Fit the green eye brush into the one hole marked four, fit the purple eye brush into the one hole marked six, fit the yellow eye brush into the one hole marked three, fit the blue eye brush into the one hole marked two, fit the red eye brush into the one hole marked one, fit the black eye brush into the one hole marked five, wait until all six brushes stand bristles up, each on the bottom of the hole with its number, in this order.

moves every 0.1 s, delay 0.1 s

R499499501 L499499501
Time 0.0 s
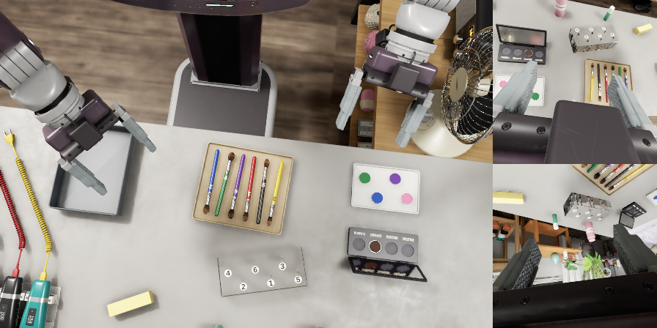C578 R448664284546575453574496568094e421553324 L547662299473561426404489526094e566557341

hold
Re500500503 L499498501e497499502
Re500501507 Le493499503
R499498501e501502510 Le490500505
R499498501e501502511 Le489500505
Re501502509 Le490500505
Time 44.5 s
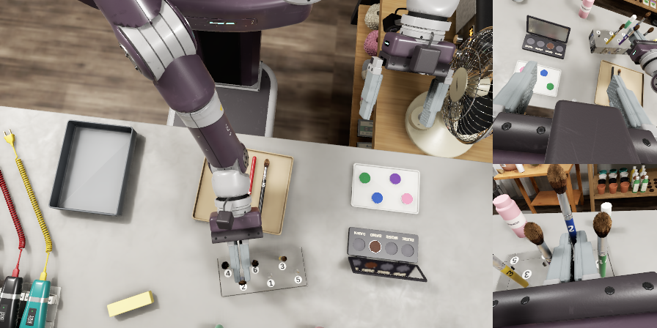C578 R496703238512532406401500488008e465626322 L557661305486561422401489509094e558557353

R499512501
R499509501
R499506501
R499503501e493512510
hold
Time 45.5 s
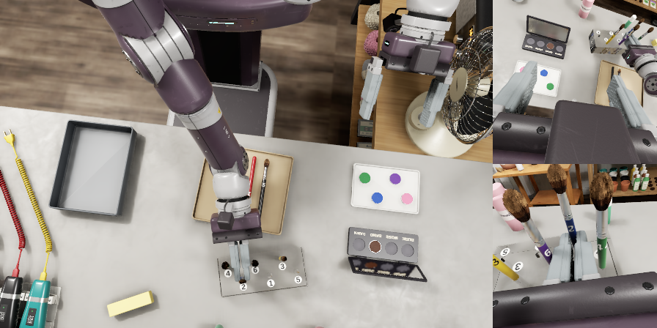C578 R496709238512532406401500488008e464635325 L557661305486561422401489509094e559557353

hold
hold
hold
hold
hold
hold
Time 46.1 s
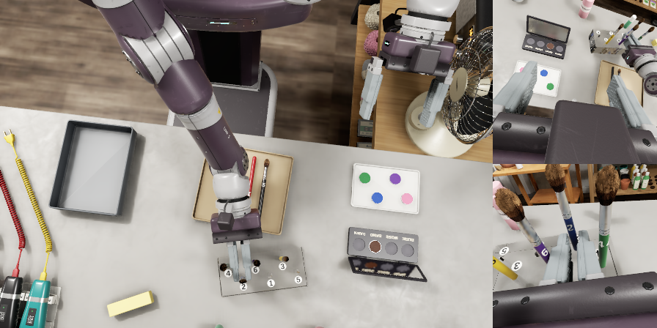C578 R496709238512532406401500488013e464635325 L557661305486561422401489509094e559557353

R499499502
hold
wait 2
R498497507501499501500e498495505
R497494514503499502500
R497491521504498503500e498480510 Le495501501
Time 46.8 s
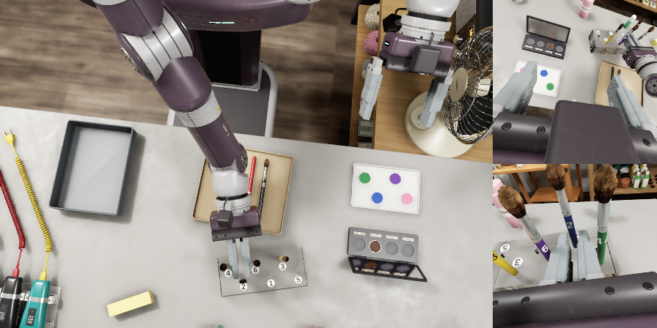C578 R495708240512534407401500487013e463634326 L557661305486561422401489509094e559557352

R496491526505498503500
R495489532507503500500
R496488534508509494500
R498493528507518486500
R499497520505526480500
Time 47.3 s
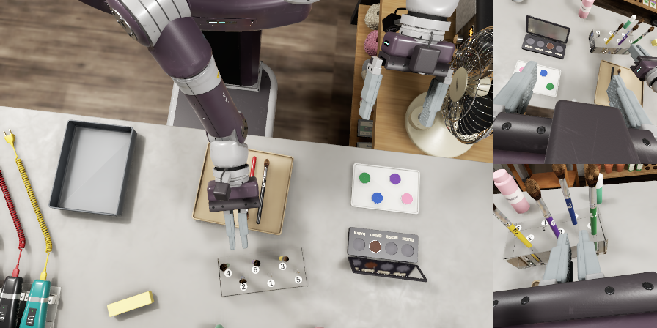C578 R494704255508544411400505493013e464621332 L557661305486561422401489509094e558557353

R500500515505529477500
R500500512504530477517
R500501512504531477500
R500502512503530477500
R501502512503530476500
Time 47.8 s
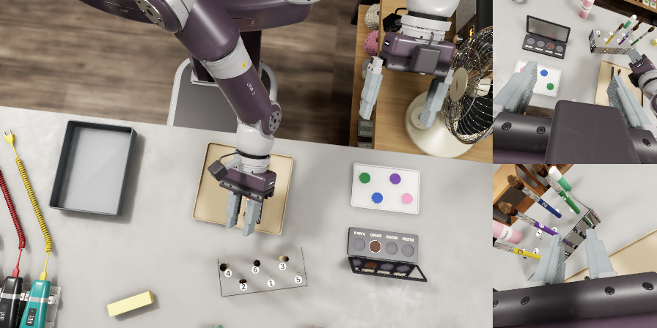C578 R494704262485552416417539539030e472619336 L557661305486561422401489509094e558557353

R501502512503531477500
R502502511503531477500
R501503511504531478500
R501503510504531478500
R502503510504531479500
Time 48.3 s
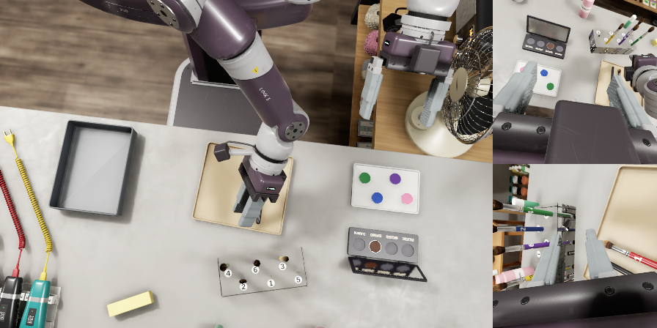C578 R495706268467568435478561576030e476618336 L557661305486561422401489509094e558557353

R502504510505531480500
R501504509505532480500e503491486
R501504509505532480500e503487482
R501503509506532481500e501487482 Le499501499
R501504509507533482500e498490482
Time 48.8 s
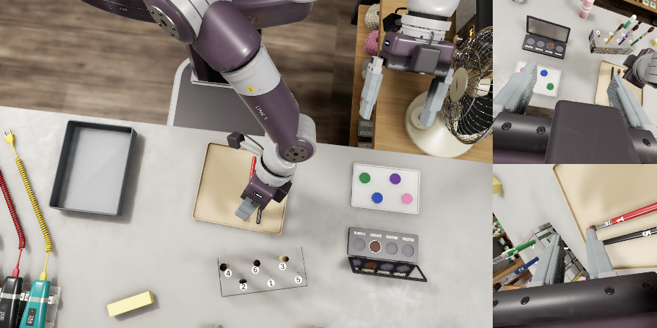C578 R497708272465584459539553575030e477614330 L557661305486561422401489509094e558557353

R501504509508533483500e495494483
R501504509508533484500e492497485
R501504509509533485500e490499485
R501504509510533485500e490498484
R501505508510533486500e488498483 Le498500500
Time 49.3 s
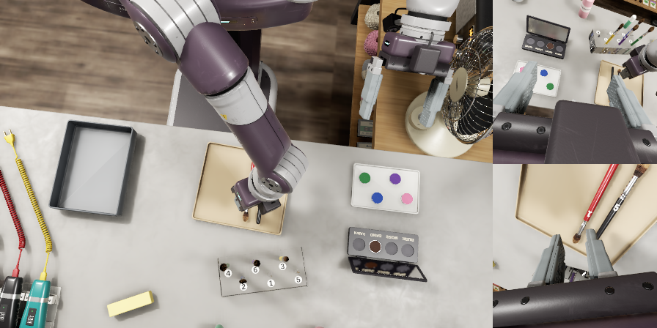C578 R498711277479598493591522536030e474611322 L557661305486561422401489509094e558557353

R501504507510532488500
R500504507510528490500
R500502505508521492500
R499502504506515494500
R499501503503508497500
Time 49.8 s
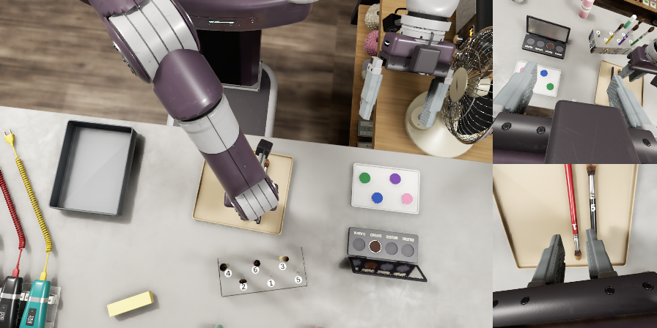C578 R499713280500599514599502490030e468612315 L557661305486561422401489509094e557557353

R499500502501503499500
hold
hold
R498506497500500500488
R497512494
R497516494
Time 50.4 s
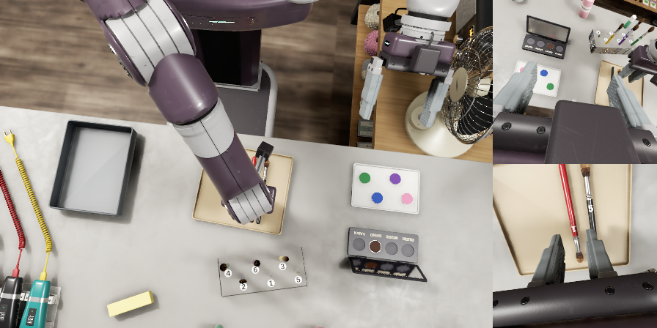C578 R499715280502599516599500485028e467613314 L557661305486561422401489509094e557557353

R498516495e501514495
R498514497
R499511499
R499507500
R499505501
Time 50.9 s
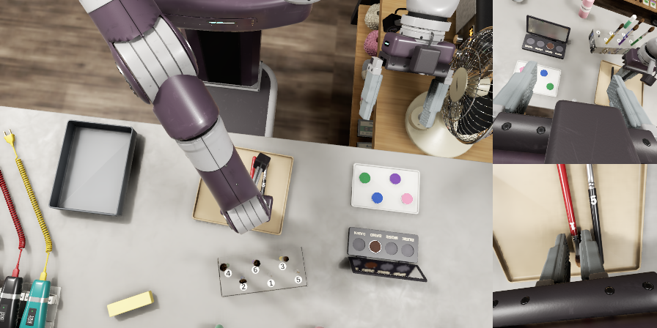C578 R498723277502599517599501485018e467621311 L557661305486561422401489509094e557557353

hold
hold
R499499501499500499482
hold
R499499501500500500500
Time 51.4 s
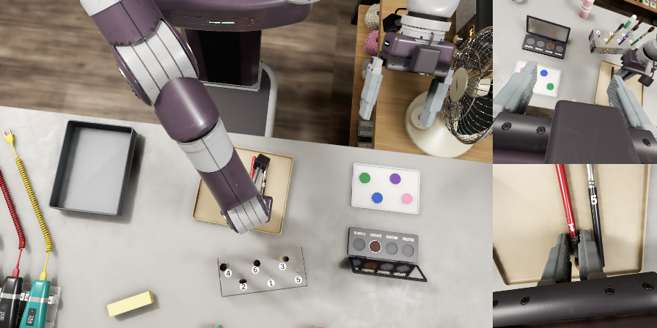C578 R498724277502599516599500485015e467622311 L557661305486561422401489509094e557557353

hold
hold
hold
R500492501
R500483500499500499500
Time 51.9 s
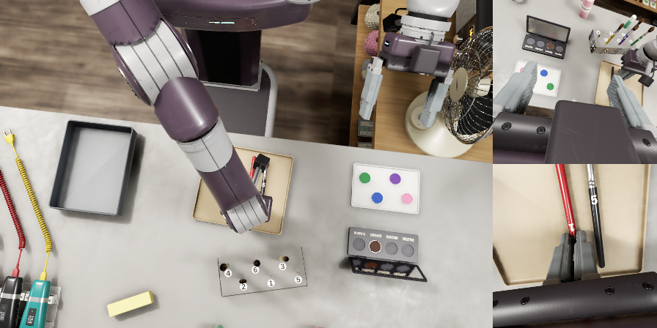C578 R498724278502599516599500485008e467623311 L557661305486561422401489509094e557557353

R501470497495499495500
R502462495491499491500
R503464492485499489500
R503470490481499489500
R503474489478498490500
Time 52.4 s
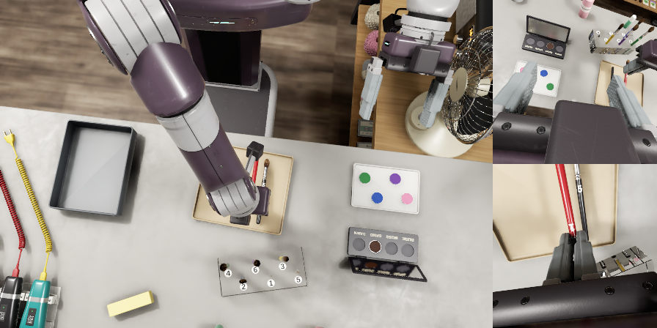C578 R499709274516599499598484488008e464604314 L557661305486561422401489509094e557557353

R504475487476497492500
R504476486474497494500
R504477485473498496500
R505478485473498498500
R505479484473498501500
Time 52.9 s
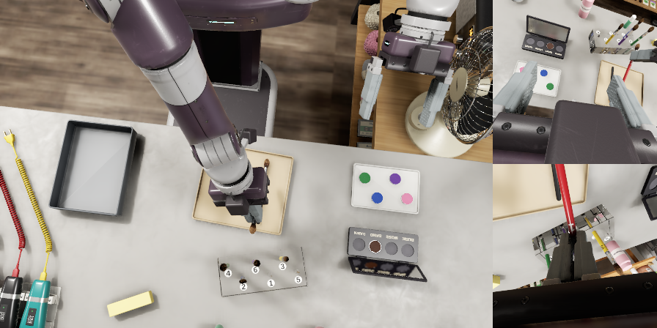C578 R502696267528586457596471503008e462590322 L557661305486561422401489509094e557557353

R505480482471498504500
R505480481469499505500
R506481480468500506500
R507482480468502507500
R507485480469504507500
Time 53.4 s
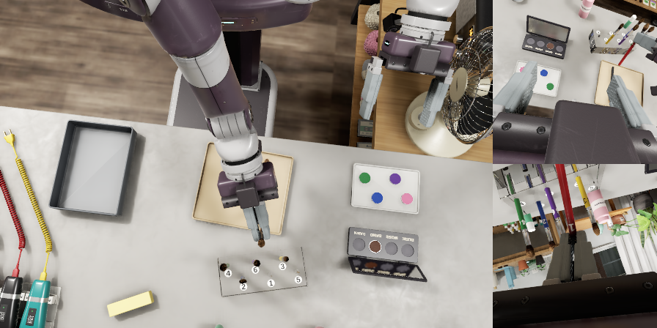C578 R505685257523554419597485518008e470591325 L557661305486561422401489509094e557557353

R507488481471505506500
R505493486476505504500
R503497490483504503500
R502499495491502501500
hold
